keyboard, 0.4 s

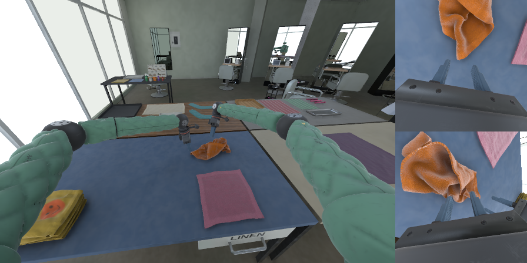R 106 560 787, -22 82 -52, -33 -57 -76, 40. L -55 589 698, 21 98 3, 11 0 -99, 50. Base. Head -7 33. Camera 1476, 0 55 83, 100 0 0

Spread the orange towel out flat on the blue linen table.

R> a6 f11 s18 x5
